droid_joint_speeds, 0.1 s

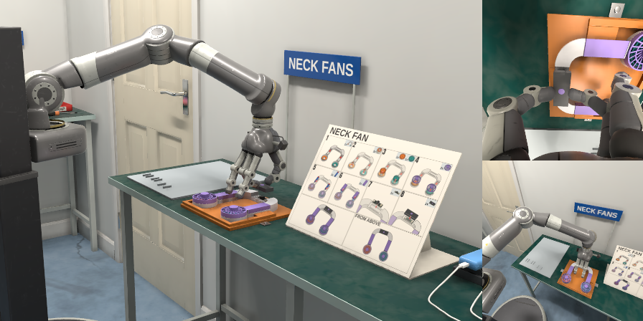R joints 24 67 -60 76 35 82 83, 420 -556 865, 0 0 -100, -97 25 0, 22, tips 0 -25 159, 30 102 174, 0 20 160, -30 95 176. Torso joints 741. Camera -985 -1645 1378, 75 62 -24, 64 -77 1

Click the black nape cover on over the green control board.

[0.17, 0.05, 0.11, -0.18, -0.06, 0.23, 0.01, 0.95, 0.000, 0.000, 0.000, 0.000, 0.000, 0.000, 0.000, 0.000, 0.000, 0.000, 0.000, 0.000, 0.000]
